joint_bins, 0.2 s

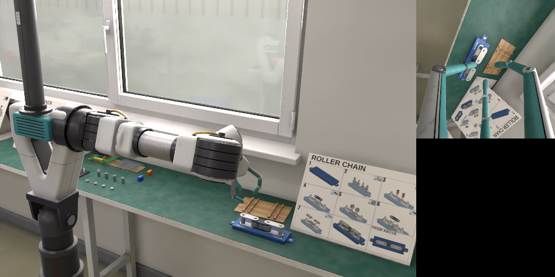R joints 71 107 -90 139 54 -50 50, 438 -481 172, 50 -4 -86, 86 -6 50, 50, tips 0 -32 200, 27 16 199, -27 16 199. Torso joints 360. Base. Camera -846 -948 893, 84 41 -35, 44 -90 1

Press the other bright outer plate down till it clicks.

done
